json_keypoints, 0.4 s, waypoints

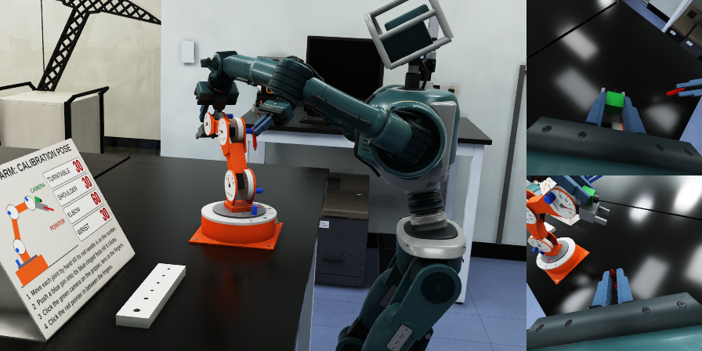R 469 -206 204, 57 58 -58, 71 -70 1, 11. L 584 -48 264, 33 -53 -78, -86 -51 -1, 29. Base. Camera 198 1744 546, 12 -96 -24, -99 -13 4
{"right": {"points": [400.2, -275.8, 273.6, 457.9, -195.5, 204.0, 479.7, -216.8, 204.1]}, "left": {"points": [544.8, 15.8, 357.4, 562.9, -60.6, 263.4, 604.8, -35.7, 263.9]}, "base": [0.0, 0.0, 0.000]}

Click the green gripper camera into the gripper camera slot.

{"right": {"points": [400.1, -275.9, 272.2, 461.9, -198.9, 203.3, 476.3, -213.3, 203.2]}, "left": {"points": [545.1, 18.1, 353.4, 574.9, -51.2, 259.6, 592.2, -41.1, 259.8]}, "base": [-0.6, -0.1, 0.000]}
